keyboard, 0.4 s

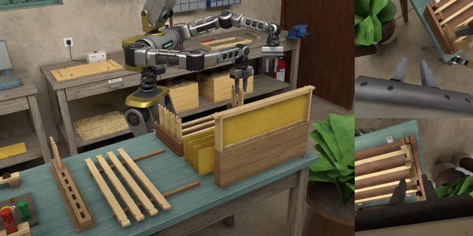R 290 634 1661, 0 100 0, 88 0 48, 36. L 463 561 1744, -8 96 -28, -96 0 28, 30. Base. Camera 801, -3 42 91, 100 6 0

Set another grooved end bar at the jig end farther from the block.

R> a41 r43 s31 e4
